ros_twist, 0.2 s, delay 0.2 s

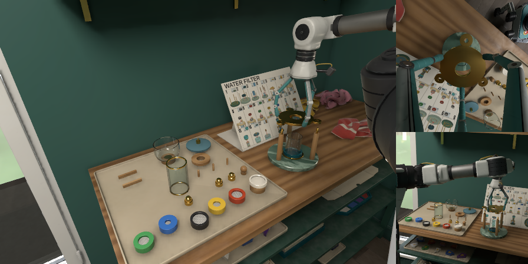R 111 -723 185, 0 0 -100, 63 77 0, 113, tips 0 -59 199, 54 33 200, -57 33 200. Base. Camera 197 157 575, 28 -84 -47, -96 -29 -6

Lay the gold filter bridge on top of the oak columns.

twist: {linear: {x: -0.002, y: 0.002, z: -0.006}, angular: {x: 0.01, y: -0.01, z: -0.02}}
gripper: {position: 0.098}
thumb: {thumb_x: 0.000, thumb_y: 0.000, thumb_z: 0.000}
index: {index_x: 0.000, index_y: 0.000, index_z: 0.000}
middle: {middle_x: 0.000, middle_y: 0.000, middle_z: 0.000}
cmd_vel: {linear: {x: 0.000, y: 0.000}, angular: {z: 0.00}}
